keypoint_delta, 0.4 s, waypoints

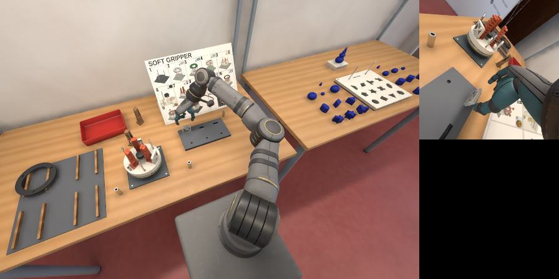R -109 577 528, 0 100 0, -92 0 -38, 36, tips 13 6 104, 12 73 105, 5 36 62. Base. Camera 662, 0 80 59, 100 0 0

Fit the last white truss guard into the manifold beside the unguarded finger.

R501535502500501499499501499t500500500i500500500m500500499 B500500500
